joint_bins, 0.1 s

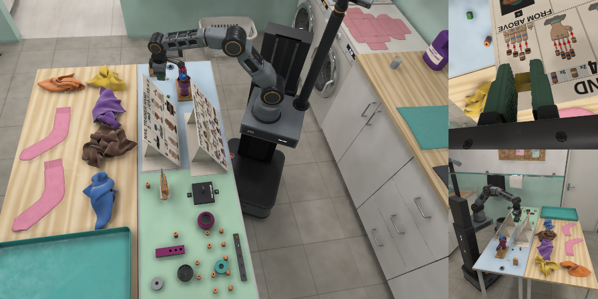R joints 80 35 72 0 73 -7, 152 -534 305, 0 -1 -100, 95 30 0, 17. Torso joints 558. Base. Camera 1160 18 1347, -55 -11 -83, -29 95 7

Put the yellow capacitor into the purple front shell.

137 129 133 128 122 116 24 128 128 128 128
